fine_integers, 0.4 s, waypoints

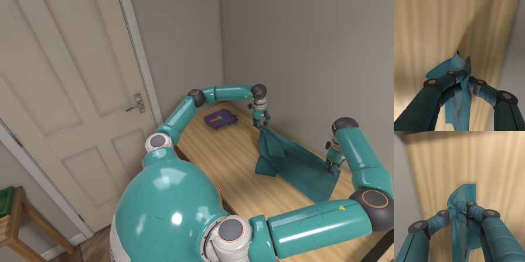R 629 -195 969, 17 0 -99, -98 2 -17, 0, tips 0 -13 144, 12 1 145, -12 1 146. L 630 191 969, 17 1 -99, 98 -2 17, 0, tips 0 20 143, 12 5 144, -12 4 143. Base. Camera -81 -427 1654, 37 72 -59, 84 -53 -12
62949,-19456,96857,-21103,21532,-1860,0,0,-1273,14426,1152,104,14477,-1151,114,14627,63034,19089,96944,21597,21108,1937,0,0,1996,14316,1151,516,14407,-1152,411,14323,0,0,0

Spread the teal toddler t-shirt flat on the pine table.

63662,-19481,96141,-21104,21601,-1707,90,0,1466,12835,1152,-1794,13358,-1152,-2158,13283,63771,19084,96239,21575,21098,1966,0,0,-354,13273,1151,2220,13305,-1152,1934,13396,-48,35,1
